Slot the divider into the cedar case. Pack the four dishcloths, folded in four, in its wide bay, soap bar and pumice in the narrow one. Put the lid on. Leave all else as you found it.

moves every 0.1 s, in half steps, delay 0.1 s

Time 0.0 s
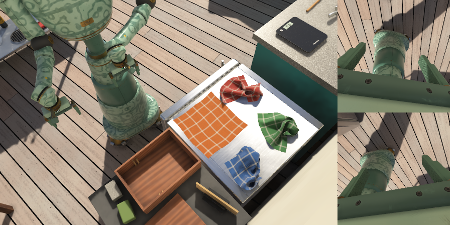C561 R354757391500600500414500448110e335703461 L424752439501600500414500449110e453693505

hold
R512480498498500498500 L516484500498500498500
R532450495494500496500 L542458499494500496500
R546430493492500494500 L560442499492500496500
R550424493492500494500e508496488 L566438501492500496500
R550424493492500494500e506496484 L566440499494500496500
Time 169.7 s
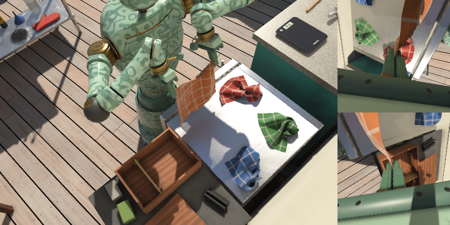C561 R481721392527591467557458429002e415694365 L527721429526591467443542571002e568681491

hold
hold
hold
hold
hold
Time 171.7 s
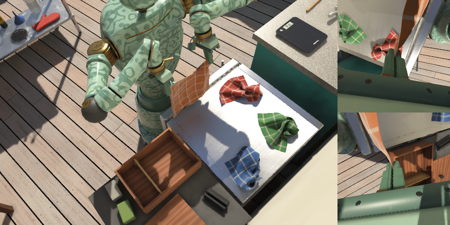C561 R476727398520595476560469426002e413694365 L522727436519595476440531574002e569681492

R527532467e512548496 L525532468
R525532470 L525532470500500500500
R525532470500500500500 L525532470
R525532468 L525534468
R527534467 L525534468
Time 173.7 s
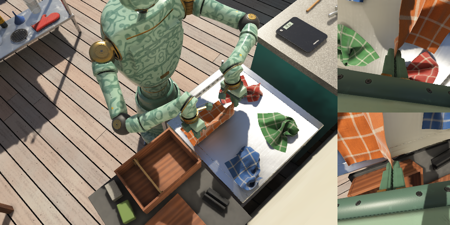C561 R504764364517596480561474425002e427737372 L550764402516597480439526575002e568717479

R525532472504498504500 L523532472504500504500
R525532470504500504500 L523534470506500504500
R523530472504500504500 L523532472
R514518482 L514518482502500502500
hold
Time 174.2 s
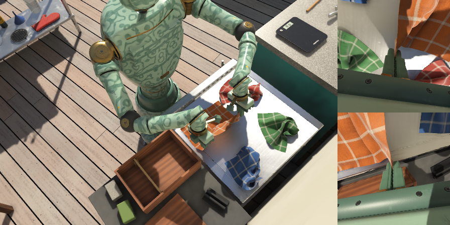C561 R510773356513598485562480424002e434740376 L556773394513598484438520576002e563723474

R500496502
L498498502
hold
hold
hold
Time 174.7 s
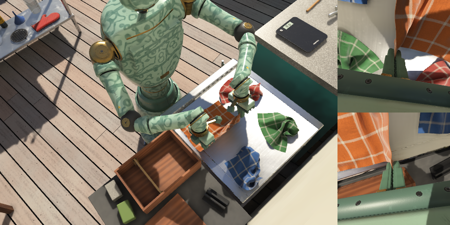C561 R510773356513598484562479424002e435740376 L557773394513598484438520576002e563723473

hold
R490490512496500496500 L492490510494500496500
R482482522492500492500 L486482520490500492500
R477478526490500492500 L483478526490500490500
R477480526490500492500 L482480524490500492500
R480488522490500492500 L484488522490500492500
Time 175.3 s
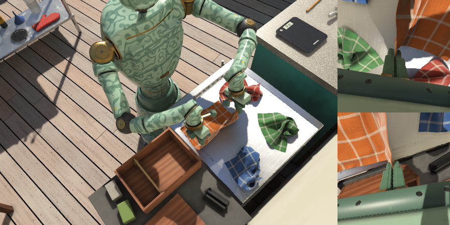C561 R507769360519596478560471426002e430741374 L554769398519596477440529574002e566722477

R482496522490500492500e476516502 L484496522492500492500
R482500524490500492500 L482500522492500492500
R480500524490500492500 L482500522490500492500
R482500522492500494500 L482500522490500492500
R482500522492500494500 L484500522490500492500
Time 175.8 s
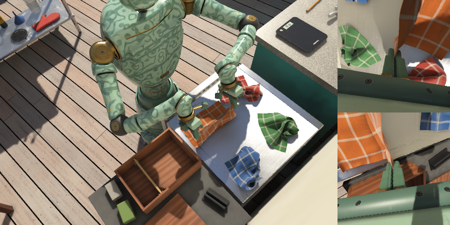C561 R502768366526591469558460429002e422744374 L549769403525592469442540571002e569723483

R482508524490500492500 L484508522490500492500
R482516524488500490500 L482516522490500492500
R482520522488500490500 L482520522488500490500
R482520522488500490500 L482518520488500490500
R482520524488500490500 L484520522488500490500
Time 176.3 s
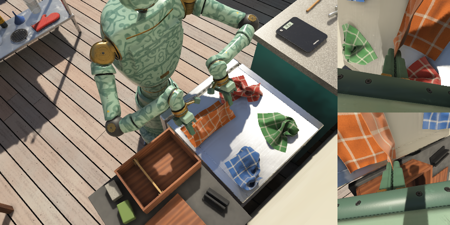C561 R498771372532586461555450433002e415749376 L545772409532586461446551567002e570726488

R482518524488500490500 L484520522488500490500
R484520520490500490500 L484520520488500490500
R484520516490500492500 L486520516490500490500
R486522516490500492500 L488520514490498492500
R486522516490500492500 L488522516490500492500
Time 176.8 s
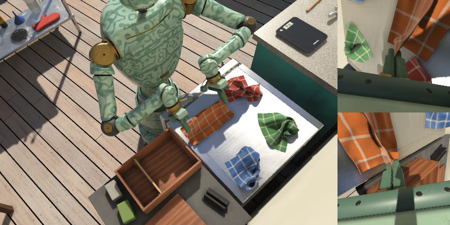C561 R493778378539578452549437440002e408755379 L541778414539578451451563560002e570732492

R486520516490500492500 L488520516490500492500
R486520518490500492500 L488522516492500492500
R486526516492500494500 L486526514494500494500
R488528516496500496500 L486528514496500496500
R492518510 L492518510496500498500
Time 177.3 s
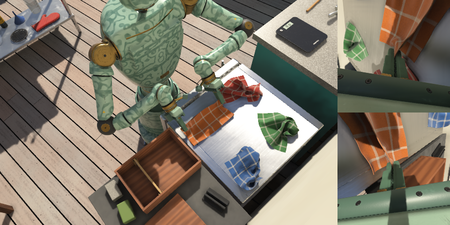C561 R490783382544572446545430445002e401760383 L538783418544572446455570556002e568739495

L498506504498500498500
L500500502
hold
hold
hold
R500498500500500498510 L500498500500500500510
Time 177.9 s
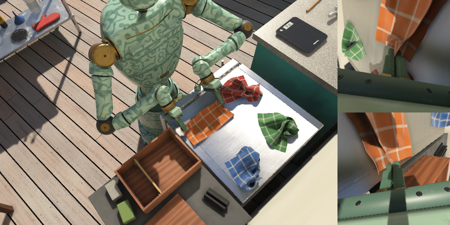C561 R489786383544571445545430445002e400761384 L537786419545570445456571555002e567741495

R498496500498500498514 L500496500500500500514
L500496502
R496492502502500502514 L500490504502500502514
R484468508510502508500 L496466518512500510500
R476444514518502514500 L494444526520502516500
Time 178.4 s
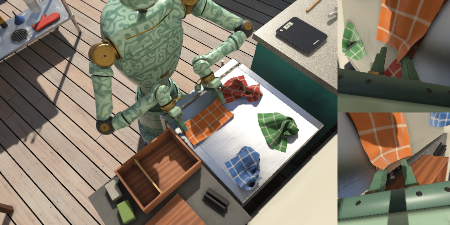C561 R488784383544572446545431444030e400760384 L537784420544572446454569556030e568740495

R482450516520510508500 L498450510522510512500
R496470514518518498505 L506470488522522504504
R502482512516524494500 L510482476522526502500
R502484512516526492500 L510484474522528502500
R502482512516526492500 L508482474520528500500
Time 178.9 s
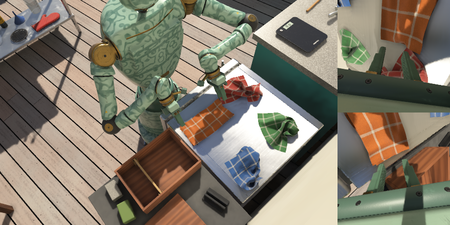C561 R486775386537580453539441429035e406761384 L538775420532584456459554573034e571730494

R502482512516526492504e528484485 L508482474520528500505
R504482512516524492500e523464470 L508482474520528502500
R502484512516524492500e519452464 L510482474520528502500
R502482512516526492500e519448462 L510480474520528500500
R502482514516526492504e517444464 L510482476520528500504
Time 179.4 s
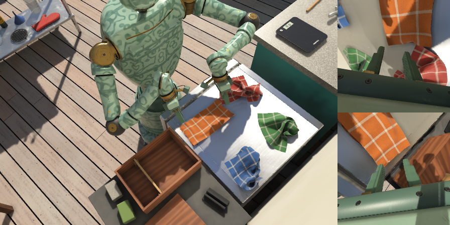C561 R487770390533584457513451414039e413756380 L540770412521592467482536591039e571724489

R502484512516526492500e515444468 L510482476520528502500
R502484512516524492500e513444472 L510482476520526502500
R502484514516524492500e514446474 L510484476520526500500
R504484514516524492500e514450478 L510482476518528500500
R510490514516528490500 L498490476516530500500
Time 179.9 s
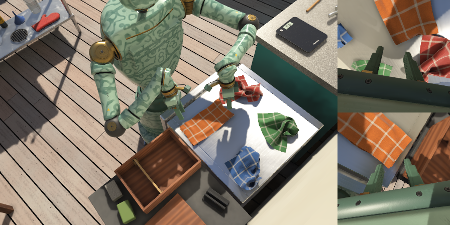C561 R487766393530587462488463408043e417741372 L543766405513597481506518598043e568719480

R516498516514530490503 L488498474510532502503
R520502518512530490500 L481502472508534502500
R520502520512530490500 L482504474508534502500
R520502520512530490500 L482504474508534502500
R520502518512530488500 L480504474508534504500
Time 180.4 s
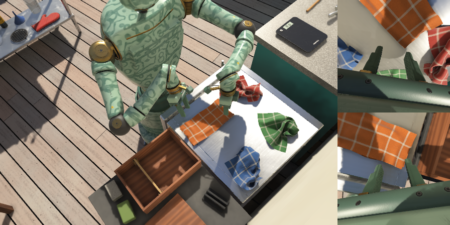C561 R492766397528589464460477411046e424735370 L540766398507599489536508593046e562719472

R520504518512530488500 L482502474508534504500
R520502518512530490500e526498510 L482502474508534504500
R520502520512530490500e528498509 L482504474508534502500
R520504520512530490500e526498508 L482504474508532502500
R520504518512532488500e524496508 L482502474508534502500
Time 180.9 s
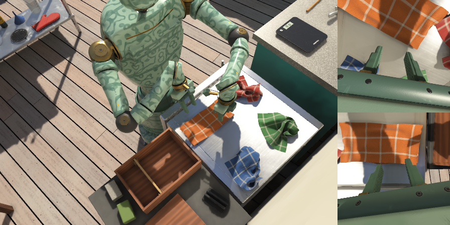C561 R498767402527590465434491425046e432733372 L535767390501600496564502577046e554720463

R518500516512528490500e520496508 L484500476506532502500
R510500510508518494500 L488500486504520502500
R504500506
hold
hold
